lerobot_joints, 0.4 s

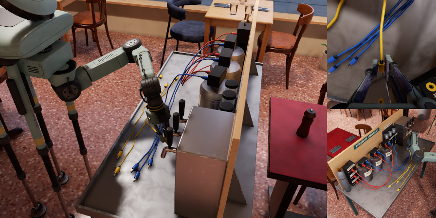R joints -53 104 82 114 -95 -83 -23, 716 -60 82, 24 -4 -97, 64 76 12, 16. Torso joints 570. Base. Camera 978 -901 922, -24 75 -62, 95 30 0
{"j1.pos": -52.7, "j2.pos": 104.0, "j3.pos": 81.5, "j4.pos": 114.4, "j5.pos": -95.2, "j6.pos": -83.3, "j7.pos": -22.9, "grip.pos": 13, "t1.pos": 569.7, "forward.pos": 0.0, "left.pos": 0.0, "turn_left.pos": 0.0}

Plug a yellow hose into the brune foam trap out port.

{"j1.pos": -54.8, "j2.pos": 106.7, "j3.pos": 84.8, "j4.pos": 102.0, "j5.pos": -93.2, "j6.pos": -86.4, "j7.pos": -34.6, "grip.pos": 0, "t1.pos": 568.8, "forward.pos": 0.0, "left.pos": 0.2, "turn_left.pos": 0.0}
